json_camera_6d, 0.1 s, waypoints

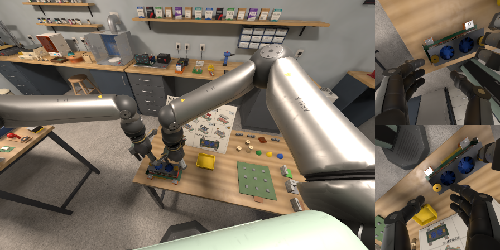R -57 182 604, -2 68 74, -73 -51 45, 52, tips 0 -36 145, 23 34 146, 0 34 146, -23 34 146. L -194 165 610, 2 73 68, 80 39 -45, 51, tips 0 35 145, 23 -34 146, 0 -34 146, -23 -34 146. Base. Head -10 46. Camera 699, 0 -69 -72
{"right": {"position": [-0.057, 0.182, 0.604], "rotation": [-0.686, 0.528, -0.501, -0.728, -0.514, 0.454], "gripper": 0.052, "thumb": [0.000, -0.036, 0.145], "index": [0.023, 0.034, 0.146], "middle": [0.000, 0.034, 0.146], "ring": [-0.023, 0.034, 0.146]}, "left": {"position": [-0.194, 0.165, 0.610], "rotation": [0.599, -0.554, 0.579, 0.801, 0.392, -0.454], "gripper": 0.051, "thumb": [0.000, 0.035, 0.145], "index": [0.023, -0.034, 0.146], "middle": [0.000, -0.034, 0.146], "ring": [-0.023, -0.034, 0.146]}, "base": [0.000, 0.000, 0.000], "head": [-0.174, 0.804]}

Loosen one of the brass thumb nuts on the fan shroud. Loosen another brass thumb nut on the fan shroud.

{"right": {"position": [-0.057, 0.186, 0.608], "rotation": [-0.690, 0.524, -0.499, -0.723, -0.517, 0.458], "gripper": 0.052, "thumb": [0.000, -0.035, 0.146], "index": [0.023, 0.034, 0.146], "middle": [0.000, 0.034, 0.146], "ring": [-0.023, 0.034, 0.146]}, "left": {"position": [-0.190, 0.164, 0.625], "rotation": [0.674, -0.538, 0.506, 0.739, 0.496, -0.456], "gripper": 0.052, "thumb": [0.000, 0.036, 0.144], "index": [0.023, -0.034, 0.146], "middle": [0.000, -0.034, 0.146], "ring": [-0.023, -0.034, 0.146]}, "base": [0.000, 0.000, 0.000], "head": [-0.168, 0.803]}
